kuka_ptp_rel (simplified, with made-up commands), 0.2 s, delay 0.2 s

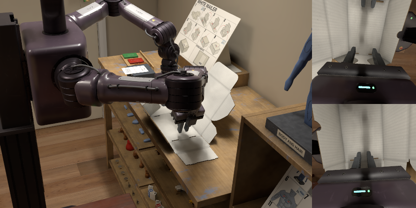R joints 99 42 -111 105 -54 12 64, 479 -85 38, 2 38 -93, 100 -1 2, 17. L joints 108 25 -110 99 -68 16 74, 482 51 86, 0 -14 -99, -100 1 0, 50. Torso joints 611. Base. Camera -90 -1219 829, 33 82 -48, 93 -37 1

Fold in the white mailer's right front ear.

R: PTP_REL {A1 1.49, A2 10.21, A3 -1.36, A4 6.39, A5 -1.84, A6 -1.15, A7 -4.63}
R: GRIP(0.0)
L: PTP_REL {A1 -2.32, A2 -0.69, A3 -1.10, A4 -1.09, A5 1.69, A6 -1.87, A7 -0.54}
